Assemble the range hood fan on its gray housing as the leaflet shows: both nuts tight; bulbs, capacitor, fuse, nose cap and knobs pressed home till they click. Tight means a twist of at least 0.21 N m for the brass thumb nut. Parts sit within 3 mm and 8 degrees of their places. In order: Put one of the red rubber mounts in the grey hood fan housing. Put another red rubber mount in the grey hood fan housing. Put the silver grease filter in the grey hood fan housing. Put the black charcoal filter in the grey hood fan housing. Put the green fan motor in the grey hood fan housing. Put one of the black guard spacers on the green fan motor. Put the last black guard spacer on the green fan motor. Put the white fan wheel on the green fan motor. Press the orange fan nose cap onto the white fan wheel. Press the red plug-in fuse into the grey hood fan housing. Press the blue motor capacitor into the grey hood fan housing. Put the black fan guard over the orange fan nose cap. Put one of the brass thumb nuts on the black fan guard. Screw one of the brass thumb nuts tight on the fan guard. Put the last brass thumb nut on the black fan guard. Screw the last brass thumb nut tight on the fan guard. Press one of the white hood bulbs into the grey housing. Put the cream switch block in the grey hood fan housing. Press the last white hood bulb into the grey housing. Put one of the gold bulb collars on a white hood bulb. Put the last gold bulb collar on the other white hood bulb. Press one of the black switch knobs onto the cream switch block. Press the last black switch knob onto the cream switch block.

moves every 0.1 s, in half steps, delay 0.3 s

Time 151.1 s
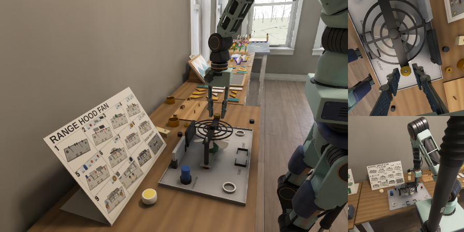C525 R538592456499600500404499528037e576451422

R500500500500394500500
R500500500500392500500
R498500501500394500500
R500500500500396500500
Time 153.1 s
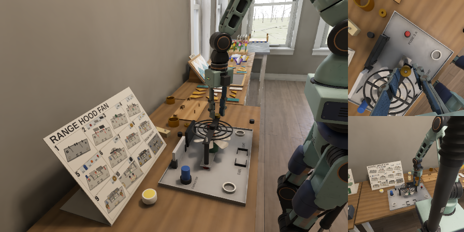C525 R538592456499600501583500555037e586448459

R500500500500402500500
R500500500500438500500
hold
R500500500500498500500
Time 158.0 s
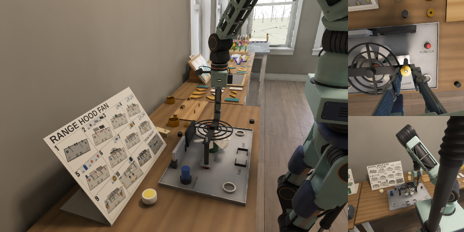C525 R538593456499600500526500597025e572459405

hold
R500500500500500500500
hold
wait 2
R500500500500498500512
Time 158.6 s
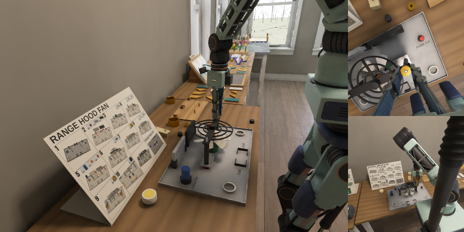C525 R538593456499600500552501586025e571461403

hold
R500500500500500500500
hold
R500500500500484500500
R501500502502442499500
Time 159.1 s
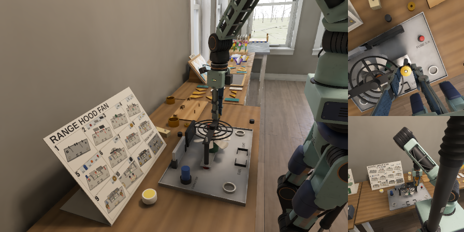C525 R538593456499600500551501586037e571461403

R501500502502408499500
R501500502500394500500
R500500500500394500500
R500500500500396500500
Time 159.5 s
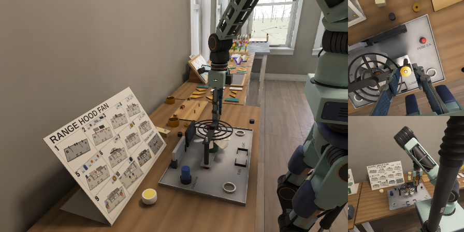C525 R538593456499600500534500594037e571459404

R500500500499394498500
R500500500499394498500
R500500500500392500500
R500500500500394500500e509488533
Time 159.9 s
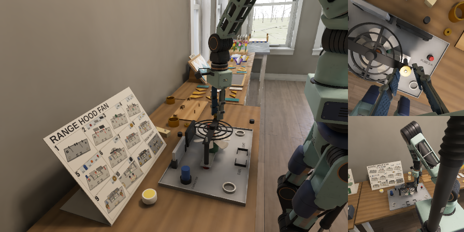C525 R538593456499600501457499590037e574454414

R500500500500396500500
R499500498499394498500
R500498500500394500500
R498498501500394500500
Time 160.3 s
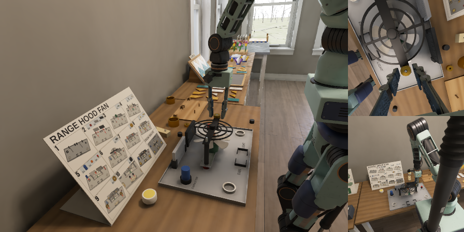C525 R538593456499600500405499532037e576451422

R500500500500394500500
R500500500499394498500
R500500500499394498500
R500500500500394500500
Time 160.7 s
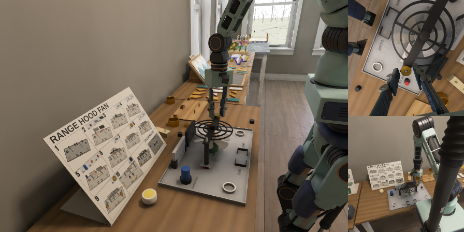C525 R538592456499600500411499454037e578449430

R500500500500396500500
R500500500500396500500
R500500500500394500500
R502500499500396500500
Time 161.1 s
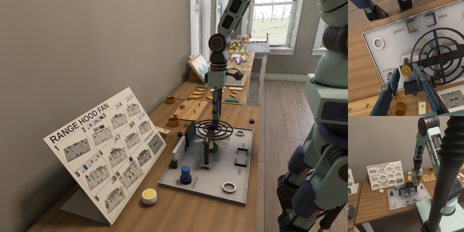C525 R538592456499600500472500404037e580448438

R500500500500396500500
R500500500499394498500
R500500500499396498500e506502526
R500500500500396500500
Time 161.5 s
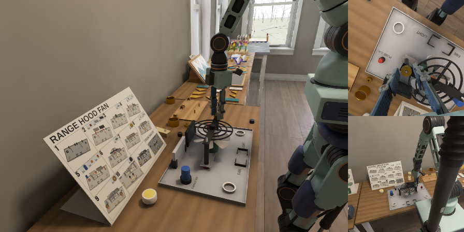C525 R538592456499600501548501413037e582447445

R501500497500396500500
R502500499500392500500
R500500500500396500500
R500500500500396500500
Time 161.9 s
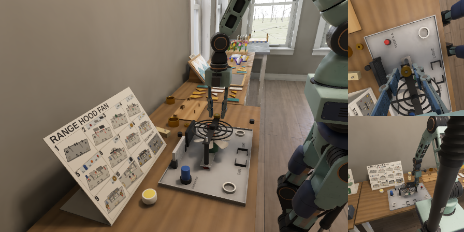C525 R538592456499600501596501474037e584448451

R500500500500396500500
R500502500500394500500
R500502500500394500500
R501500502500394500500
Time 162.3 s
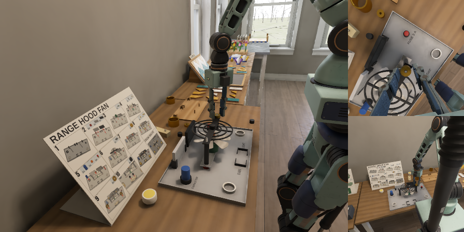C525 R538592456499600501586500552037e586449459

R501500502500412500500
R500500500500454500500
R499500498500486500500
hold
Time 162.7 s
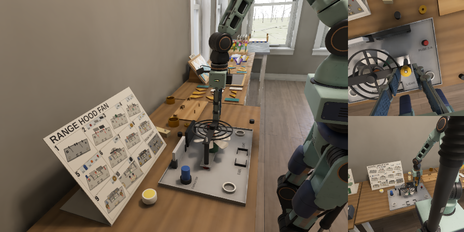C525 R538592457499600501515499599037e589452469

R500500500500500500479
hold
R500500500
hold
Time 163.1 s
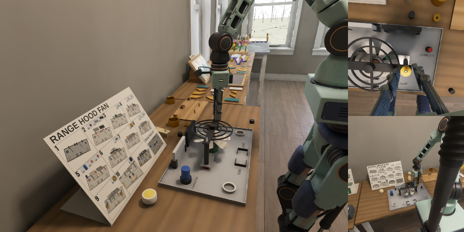C525 R538592456499600501501499600037e589452469

hold
hold
hold
hold
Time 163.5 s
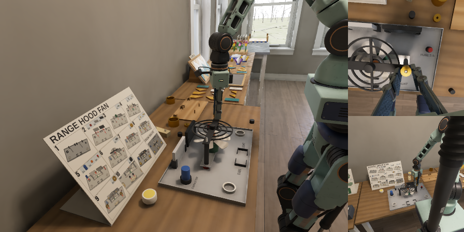C525 R538592456499600501501499600027e589452470

R501500502500544500500
R501500502500586500500
R500500500500602500500
R500500500500604500500
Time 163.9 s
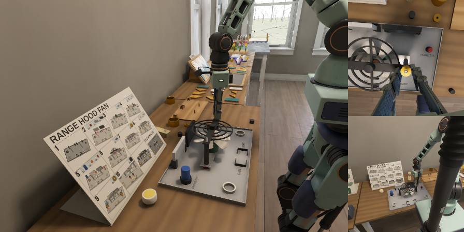C525 R538592456499600501505499600026e589452470

R501500502500602500500
R501500502500602500500
R501500502500602500500e487490460
R501500502500602500500
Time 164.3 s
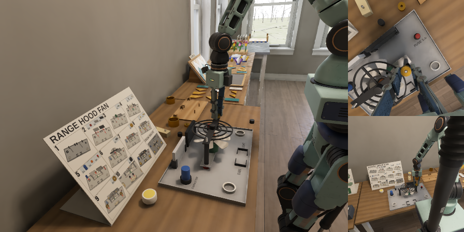C525 R538592456499600501573500569026e587450463

R501500502501602502500
R501500502501602502500
R501500502500602500500
R501500502502602499500
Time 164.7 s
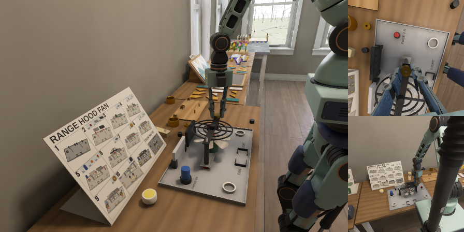C525 R538592456499600500600501499026e585448455

R501500502502602499500
R501500502500600500500
R501500502500602500500
R501500502500600500500
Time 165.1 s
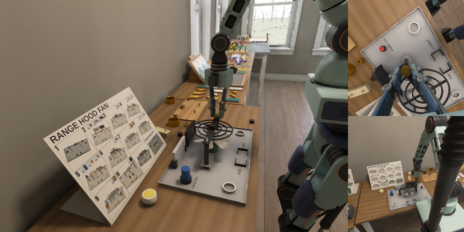C525 R538593456499600500571501429026e583447448

R501500502500600500500
R501500502500602500500
R501500502500600500500
R501500502500602500500
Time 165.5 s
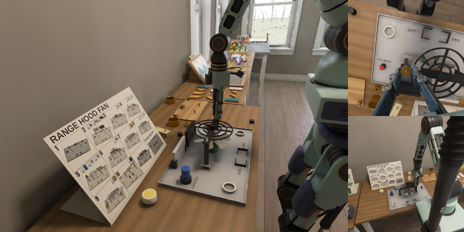C525 R538593456499600500502500400026e581447441

R501500502500600500500
R501500502500600500500
R501500502500604500500
R501500502500600500500e489510459
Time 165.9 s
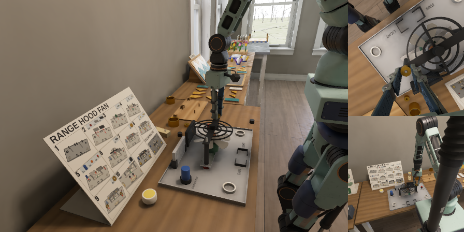C525 R538593456499600500432500427026e579448434

R501500502500578500500
R501500502503556501500
R501500502503546501500
R501500502500544500500
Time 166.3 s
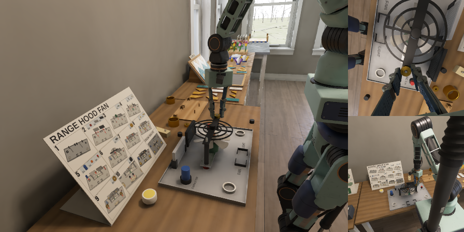C525 R538593456499600500400499492026e577450427

R501500502500544500500
R501500502500542500500
R501500502500544500500
R501500502502544499500
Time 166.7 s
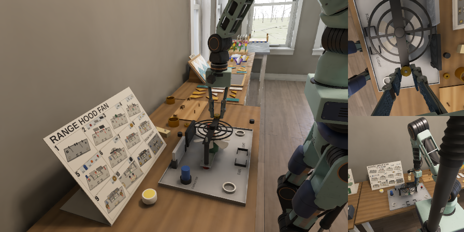C525 R538593456499600500404499527026e576451423

R501500502502544499500
R501500502500544500500
R501500502500546500500
R501500502500544500500
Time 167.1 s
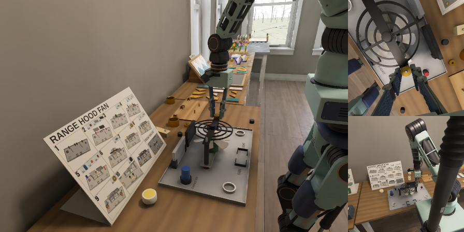C525 R538593456499600500420500560026e575452418

R501500502502544499500
R501500502502542499500
R501500502500534500500
R500500500500490500500
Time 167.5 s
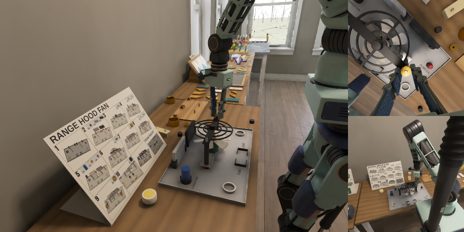C525 R538593456499600500441500581026e574453416

hold
hold
hold
hold
